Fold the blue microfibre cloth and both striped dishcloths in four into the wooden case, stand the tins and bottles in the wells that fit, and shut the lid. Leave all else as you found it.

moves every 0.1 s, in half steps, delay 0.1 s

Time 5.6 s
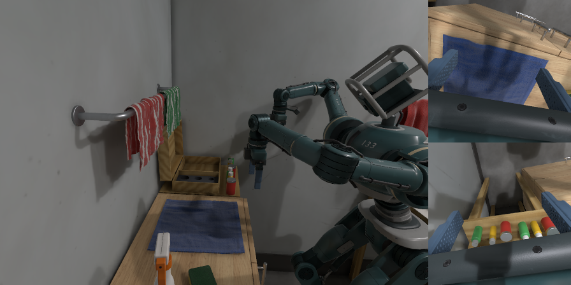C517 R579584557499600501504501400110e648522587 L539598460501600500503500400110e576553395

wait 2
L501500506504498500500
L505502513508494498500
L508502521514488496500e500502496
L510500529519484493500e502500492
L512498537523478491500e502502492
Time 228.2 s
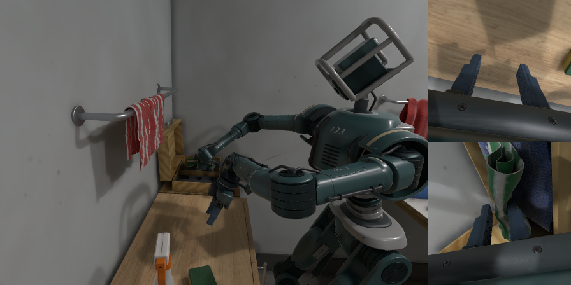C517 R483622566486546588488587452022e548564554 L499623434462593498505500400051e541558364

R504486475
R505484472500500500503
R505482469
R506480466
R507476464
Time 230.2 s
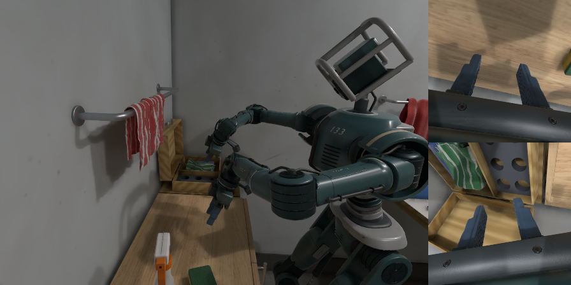C517 R493597515461579548493549413039e548554555 L499623434462593498505500400051e541559364

R511480443487482501500
R510484453487486501500
R505494476
R501498495
R500500500
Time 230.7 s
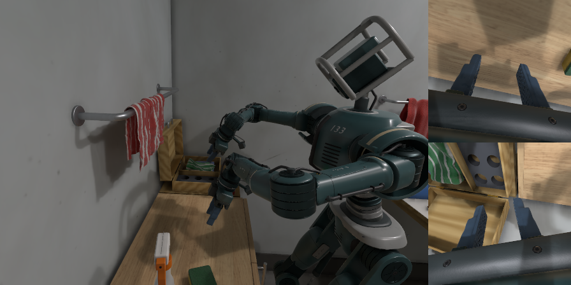C517 R494594506457582537501542409039e547553554 L499623434462593498505500400051e541558364

hold
R499498498500498500500 L501494497498502501500
R499490491500494500500 L499484494497506502500
R500480484500488500503 L499476491495512503500
R500476479500486500500 L500470488493514504500
R500474479501486502500 L497466488491516505500
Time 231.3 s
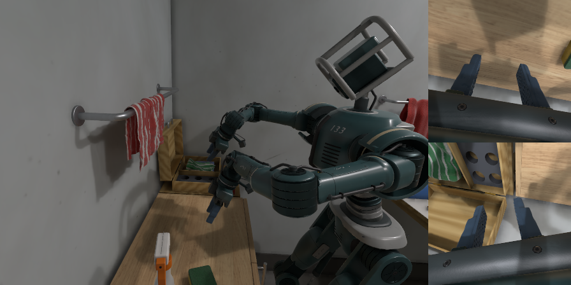C517 R494591503455582534507542409042e547551553 L499619432461592498499497400051e542555362

R500472477501484502500 L496462486490518503500
R498468473500482500500 L497458483490518503500
R500466472500480500500 L497456483491520505500
R499464470500480500500 L497452483490522506500
R501462469500478500500 L497448483488522507500
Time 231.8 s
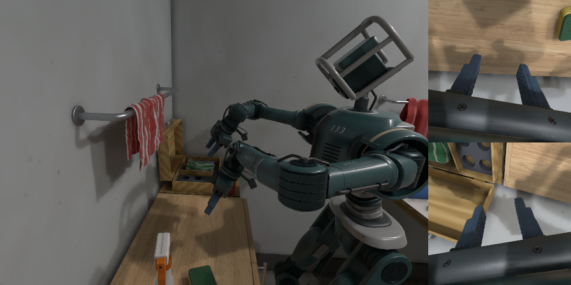C517 R494583496449582527522542412042e546547552 L499608428456590498481488402051e544548357

R500460468500478500503e498478492 L494446482488524507500
R499458466500476500500e499474491 L493442481488524507500e515466482
R499456466500474500500 L493440481487526505500e518462480
R501454465501474502500 L493438481487528505500
R500454463501474502500 L493436481486526508500
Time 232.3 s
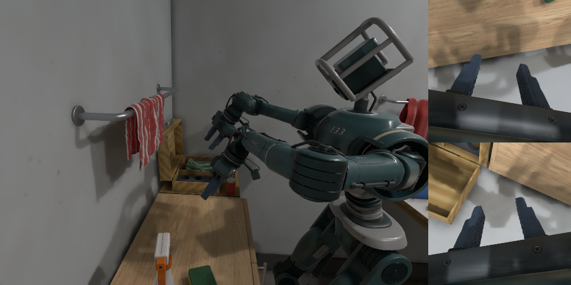C517 R494571487444582514541542419045e545541549 L497592423450587499460475412051e549540352

R497450463505474504500 L492432479484526509500
R495448464507474505503 L491428477483526507500
R492444463508474507500 L489426476482526506500
R488444463508474507500 L489426476482524508500
R485444462508474507500 L487424477482524508500e520466491
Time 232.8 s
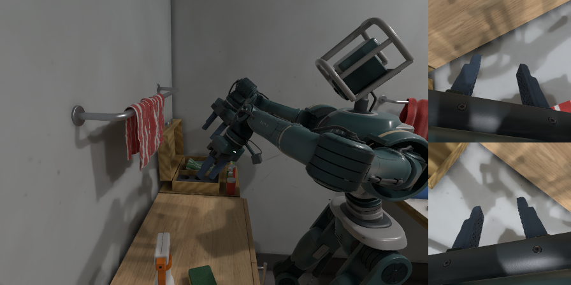C517 R493557477438579505557549434048e543535543 L495573417444583500442460429051e554532347

R483444463509474508500 L484422480482526508500e519466493
R480444465509474508500 L483422478482526508500e518472494
R479446464508474507500 L480424477482524508500e516476495
R478448466508476507500 L479428480482524508500
R478450466508476507503 L478430483482524508500
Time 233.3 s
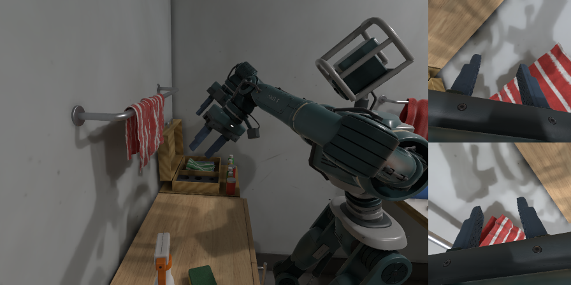C517 R488542467434575496568557455048e542528536 L490552411437578500432445452051e559524346

R479452468508476507500 L478434483481524507500
R477454469508478507500 L477436484482522506500
R475458473510482506500 L474440487487518505500
R473462474510486506500 L471446487487514505500
R472462475508486507500 L467450487486512504500
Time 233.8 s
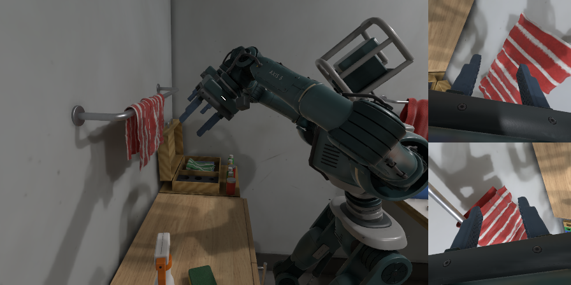C517 R481529459432572489572564474051e541523527 L484534407433574502428435476051e560520348

R471464478507488505500e503478468 L465452488488512503500
R470466480509488504500 L464456491490512503500
R470470480509488504500 L464460491490510503500
R471474482506490503500 L464464491490510503500
R472476484505490504500 L465466492490508503500e494484526
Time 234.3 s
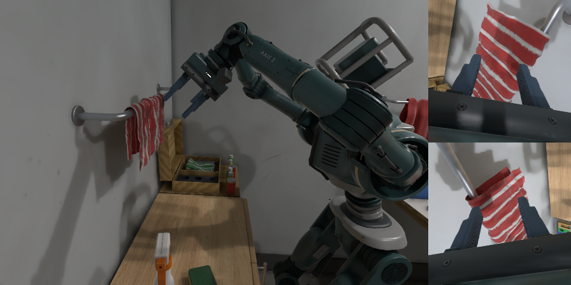C517 R473520453431571487572568488051e541518517 L474522404431572502428432491051e557516355

R475478485505490504500 L466470494492508502500e494484526
R476478486506492503500 L469472495492508502500
R479480487506494503500 L473476493493506504500
R483486491504494502500 L478482494495504503500
hold
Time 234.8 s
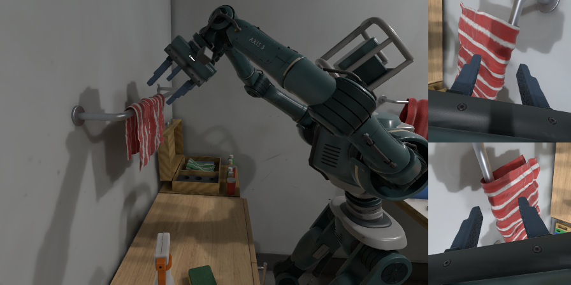C517 R467514449430570485571571498051e542515509 L465514402430571502429430501051e555513361

R498500501
R500500500
hold
hold
R495506499 L496506500
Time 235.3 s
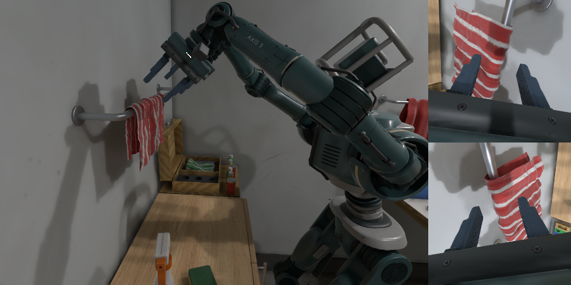C517 R466514449430570484571571498051e542515509 L465514402429571501429429502051e555513362

R489512497500500500497 L488510500500500500497
R482518497501500497500 L483516498501500497500
R479518496 L480520498
R478520494499500498500 L478522499501500497500
R475522493499502498497 L476524498501500497497
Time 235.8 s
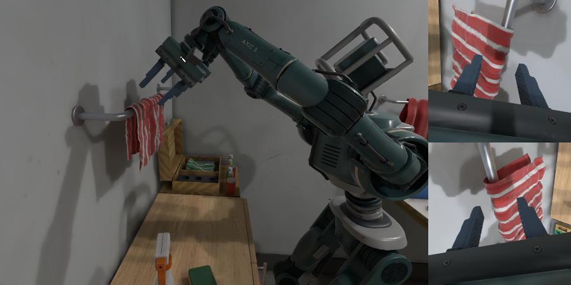C517 R462518448431571484572570499048e541518506 L461517402430572502428430502048e552515363

R475524493501502497500 L475524501499502498500
R475524493501500497500 L474526499499500498500
R476520495 L477522497501500497500
R479520496499500498500 L481520499501500497497
R484516496 L484518500
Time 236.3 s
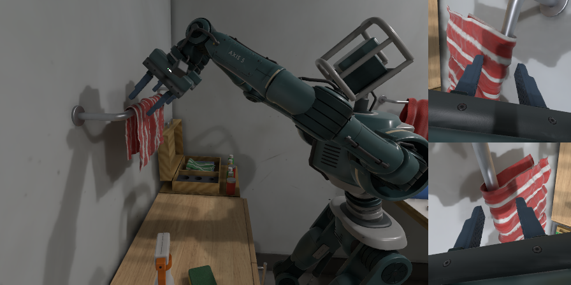C517 R455524447433572485573568498045e540520501 L454524401432573502427432502042e549518367

R488512495501500497497 L486514499499500498500
hold
R497502499
hold
R500500500
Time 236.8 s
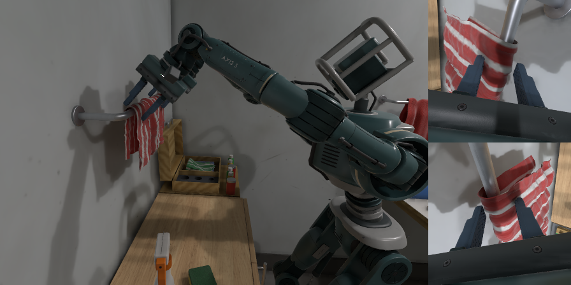C517 R453526446434573485574567498042e540521498 L452526401433574502426433502042e548519369

hold
hold
R500500500500500500497 L500500500500500500497
R500500500500500500496
R500500500500500500497 L500500500500500500497
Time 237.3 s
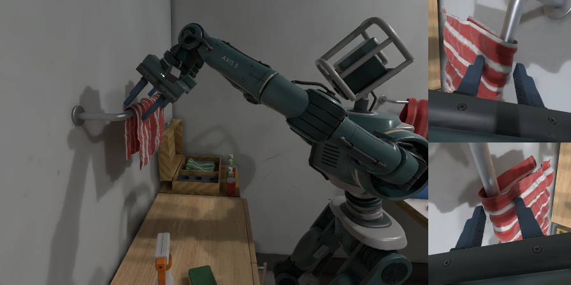C517 R453526446434573485574567498038e540521498 L452526401433574502426433502039e548519368

hold
R500500500500500500497 L500500500500500500497
hold
R500500500500500500497 L500500500500500500497
hold
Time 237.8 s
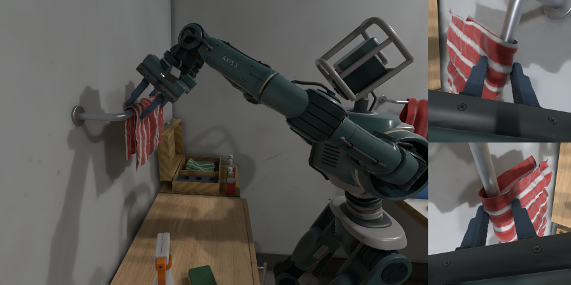C517 R453526446434573485574567498029e540521498 L452526401433574502426433502030e548519368

R500500500500500500497 L500500500500500500497
hold
R500500500500500500497 L500500500500500500497
hold
R500500500500500500497 L500500500500500500497
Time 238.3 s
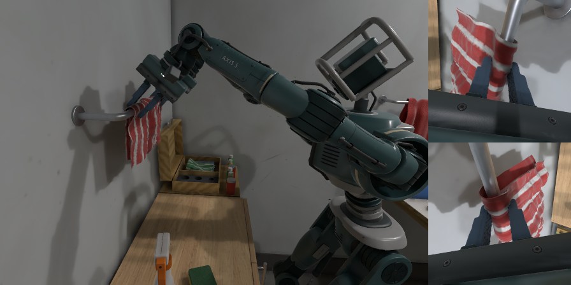C517 R453526446434573485574567498024e540521498 L452526401433574502426433502024e548519368

hold
R502500499500500500497 L500500500500500500497
hold
hold
R502502499499500498497
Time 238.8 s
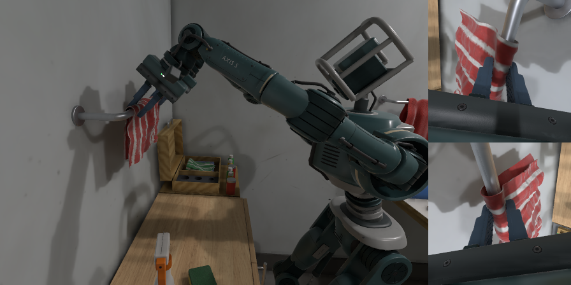C517 R453526446433573485574567498019e540521498 L452526401433574502426433502019e548519368

hold
hold
hold
hold
hold
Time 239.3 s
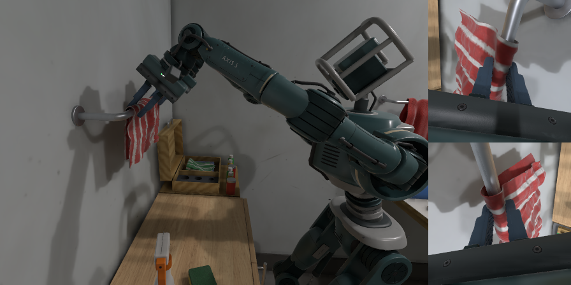C517 R453526446433573485574567498019e540521498 L452526401433574502426433502019e548519368

hold
R504500500 L500498500
L500496500
R506498499 L503496501500500500497
L503494501500500500508
R506498499
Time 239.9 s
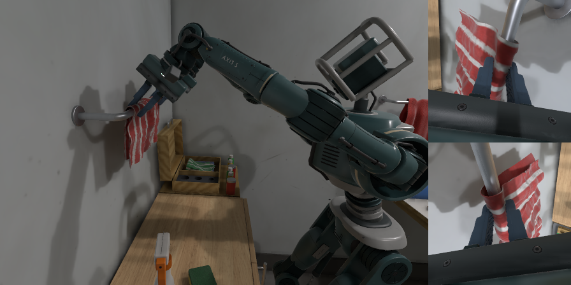C517 R453526446433573485574567498018e540521498 L452526401433575502425433502019e548519369

R507496500 L503494501
hold
R506496499 L504494500
R506498499 L504494500
R506496499 L503494501
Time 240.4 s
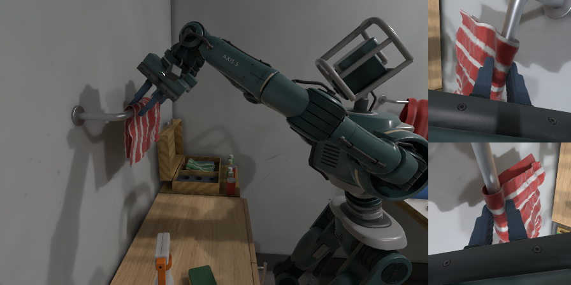C517 R454525446433573485574567497018e540521498 L453525401434575502425433502019e548519368

R507496500 L503494501
hold
R504498500 L502496499501500502508
R504500500500500500497 L500498500
L500498500500500500508
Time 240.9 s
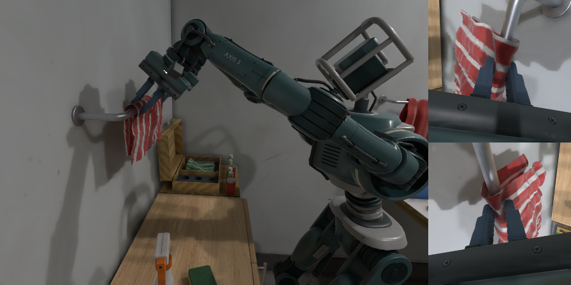C517 R455524446433573485574567498016e540520499 L454524401433574502426433502017e549518368

R501502502500500500497 L500498500
R501500502 L500500500500500500508
R500500500501500497497 L500500500
R500500500 L500500500500500500497
R500500500500500500497 L502500499
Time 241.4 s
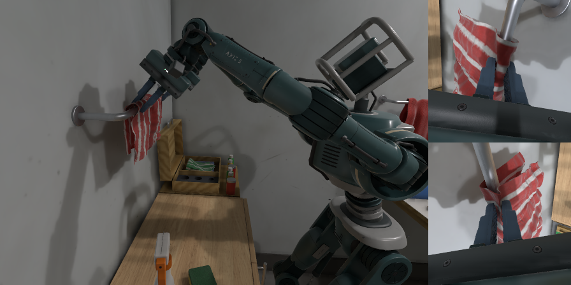C517 R456523446433573485574567498009e540520499 L454523401433574502426433502012e549518368

R500500500 L502500499500500500497
R498500501 L502498499
R499498503
L501498502
R500498500 L501498502
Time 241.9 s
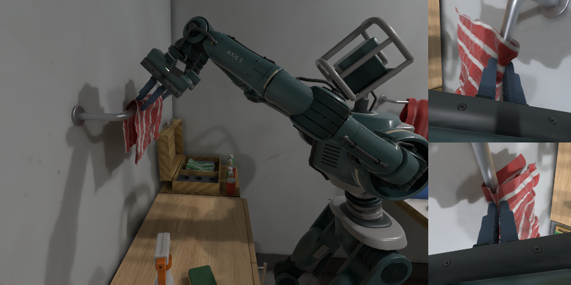C517 R456523446433573485574567498004e540520500 L455523401433574502426433502010e549518367

R500496500 L503498501
R500496500
hold
L500500500
hold
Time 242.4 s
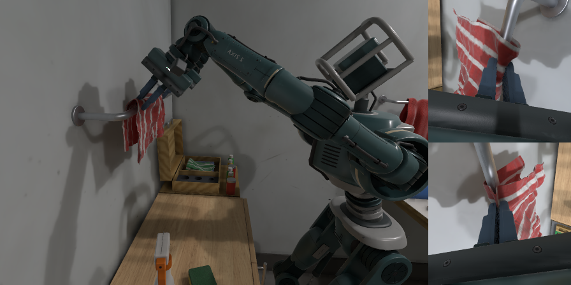C517 R456522446433573485574567498003e540519500 L455523401433574502426433502010e549518367

hold
hold
hold
hold
L500500500500500500495
